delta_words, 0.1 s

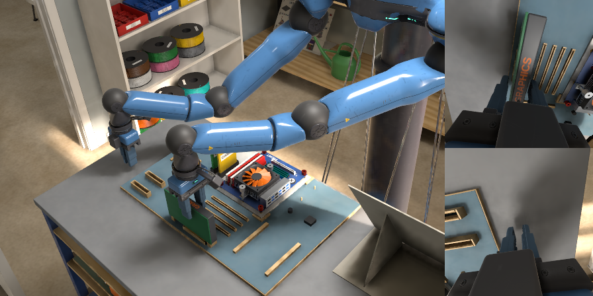R -385 1056 1283, 0 100 0, -71 0 71, 15. L -161 976 974, 0 100 0, 71 0 70, 38. Base. Camera 1088, -6 63 78, 100 9 0

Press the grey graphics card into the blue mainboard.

R right 0 L right 0 B500500500
